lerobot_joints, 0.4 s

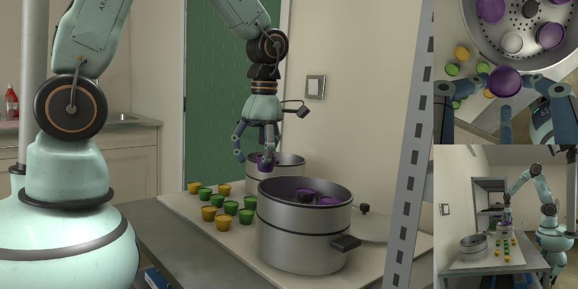R joints 11 9 122 2 44 156, 376 -74 213, 0 0 -100, -98 -20 0, 53, tips 0 -33 146, 24 17 147, -36 21 147. Torso joints 306. Base. Camera -121 -662 394, 53 83 -19, 85 -53 3
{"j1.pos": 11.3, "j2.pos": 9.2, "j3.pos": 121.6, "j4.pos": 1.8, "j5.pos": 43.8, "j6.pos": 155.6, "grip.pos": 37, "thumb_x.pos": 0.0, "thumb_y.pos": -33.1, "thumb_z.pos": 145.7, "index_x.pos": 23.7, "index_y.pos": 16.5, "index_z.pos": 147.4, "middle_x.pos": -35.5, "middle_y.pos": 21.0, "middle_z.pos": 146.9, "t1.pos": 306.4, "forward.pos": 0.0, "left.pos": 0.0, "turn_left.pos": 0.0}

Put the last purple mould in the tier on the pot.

{"j1.pos": 15.4, "j2.pos": 14.6, "j3.pos": 120.2, "j4.pos": 2.1, "j5.pos": 40.0, "j6.pos": 156.1, "grip.pos": 27, "thumb_x.pos": 0.0, "thumb_y.pos": -29.5, "thumb_z.pos": 144.7, "index_x.pos": 20.8, "index_y.pos": 12.4, "index_z.pos": 146.2, "middle_x.pos": -35.2, "middle_y.pos": 20.9, "middle_z.pos": 146.9, "t1.pos": 306.4, "forward.pos": -0.1, "left.pos": 0.1, "turn_left.pos": 0.0}
